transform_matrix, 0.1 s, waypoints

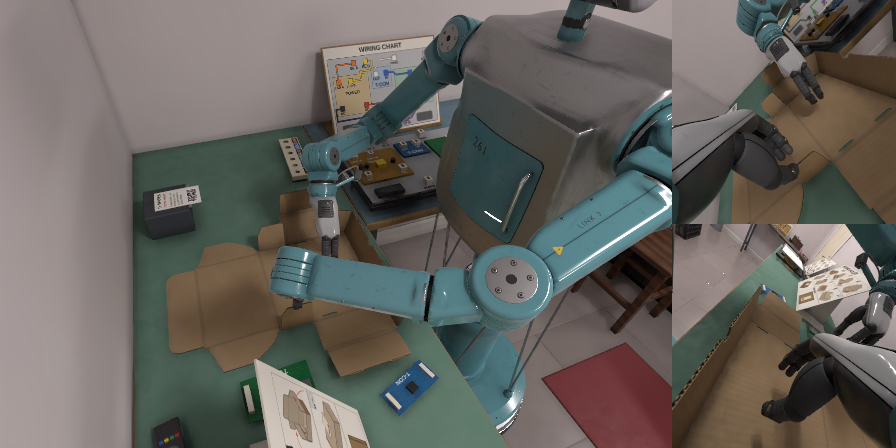R 417 -132 51, 1 1 -100, 35 94 1, 52, tips 15 13 125, 21 80 125, 4 80 126. L 545 0 96, 1 0 -100, 7 100 0, 15, tips 16 -33 123, 21 -63 124, 4 -64 125. Base. Camera 662 467 728, -29 -68 -67, -92 39 1
right matrix: -0.938 0.347 0.007 0.417 0.347 0.938 0.012 -0.132 -0.002 0.014 -1.000 0.051; gripper: 0.052; thumb: 0.015 0.013 0.125; index: 0.021 0.080 0.125; middle: 0.004 0.080 0.126
left matrix: -0.998 0.068 0.014 0.545 0.068 0.998 -0.001 0.000 -0.014 -0.001 -1.000 0.096; gripper: 0.015; thumb: 0.016 -0.033 0.123; index: 0.021 -0.063 0.124; middle: 0.004 -0.064 0.125
base: 0.000 0.000 0.000

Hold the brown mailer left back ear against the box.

right matrix: -0.934 0.358 0.002 0.418 0.358 0.934 0.007 -0.116 0.001 0.008 -1.000 0.031; index: 0.021 0.081 0.126; middle: 0.004 0.081 0.126
left matrix: -0.998 0.067 0.014 0.545 0.067 0.998 -0.001 0.000 -0.014 0.000 -1.000 0.084; gripper: 0.008; thumb: 0.016 -0.034 0.123; index: 0.021 -0.061 0.124; middle: 0.004 -0.062 0.124
